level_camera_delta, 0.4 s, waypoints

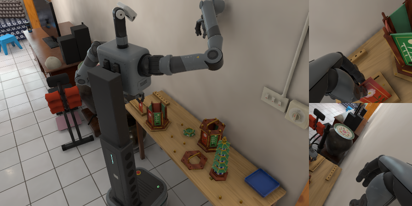R 271 595 1515, 1 100 0, -44 0 90, 38, tips 17 20 123, 26 74 125, 6 74 124, -13 40 67. L -171 1219 1683, 3 100 2, -85 4 -52, 0, tips 17 -39 124, 24 -55 124, 6 -54 125, -13 -41 59. Base. Camera 1345, -3 59 80, 100 4 0

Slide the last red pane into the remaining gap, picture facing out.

R500500500500500500501t500500500i500500500m500499500r500500500 L500441501500500500500t502485494i499507497m500509496r500499498 B500500500
